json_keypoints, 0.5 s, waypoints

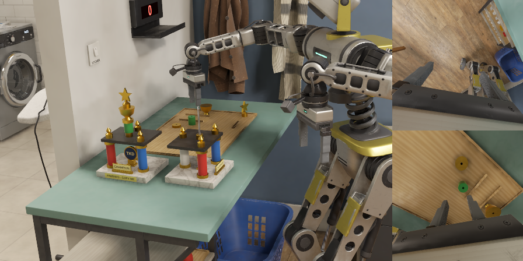R 377 -578 109, 0 1 -100, 21 -98 -1, 44. L 308 350 229, 0 0 -100, 0 -100 0, 110. Base. Camera 937 1616 793, -23 -91 -34, -96 26 -5
{"right": {"points": [377.7, -579.0, 229.4, 370.8, -547.0, 109.6, 384.0, -609.5, 109.2]}, "left": {"points": [307.6, 350.6, 349.3, 307.6, 285.4, 229.5, 307.5, 415.4, 229.2]}, "base": [0.0, 0.0, 0.000]}

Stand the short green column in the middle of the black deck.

{"right": {"points": [376.2, -595.0, 189.7, 368.1, -564.1, 69.7, 382.9, -626.3, 69.7]}, "left": {"points": [307.4, 350.7, 349.5, 307.4, 285.5, 229.6, 307.3, 415.5, 229.4]}}
